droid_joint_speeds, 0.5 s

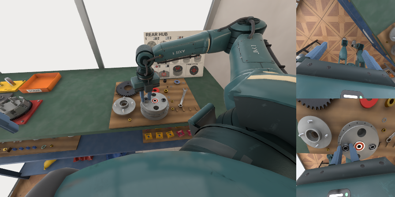R joints 106 63 -114 120 -88 79 -108, 387 -265 101, 0 0 -100, -29 -96 0, 23. L joints 106 48 -82 116 -71 103 -109, 377 177 261, 0 0 -100, 0 -100 0, 110. Torso joints 406. Base. Head -38 47. Camera 92 -49 484, 54 -42 -73, -61 -79 0

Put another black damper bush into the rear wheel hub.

[-0.03, 0.00, -0.01, 0.00, -0.03, -0.03, 0.01, 1.00, 0.00, 0.00, 0.00, 0.00, 0.00, 0.00, 0.00, 0.00, 0.000, 0.000, 0.000, 0.000, 0.00, 0.00]
